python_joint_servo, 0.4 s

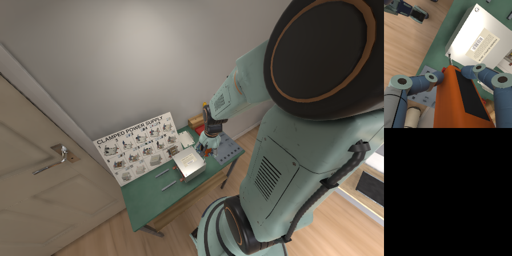R joints 20 0 141 4 33 -23, 279 -96 224, 4 0 -100, 100 1 4, 32, tips 0 -14 143, 26 15 145, -25 14 145. Torso joints 317. Base. Camera 33 165 769, 56 -39 -73, -57 -82 0
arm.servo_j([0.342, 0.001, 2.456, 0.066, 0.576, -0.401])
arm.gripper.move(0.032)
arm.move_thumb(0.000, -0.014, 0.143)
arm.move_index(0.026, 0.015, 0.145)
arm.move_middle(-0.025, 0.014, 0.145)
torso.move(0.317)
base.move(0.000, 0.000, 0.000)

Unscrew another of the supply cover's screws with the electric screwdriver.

arm.servo_j([0.340, 0.023, 2.457, 0.066, 0.561, -0.401])
arm.gripper.move(0.018)
arm.move_thumb(0.000, 0.009, 0.128)
arm.move_index(-0.010, -0.006, 0.122)
arm.move_middle(0.011, -0.006, 0.121)
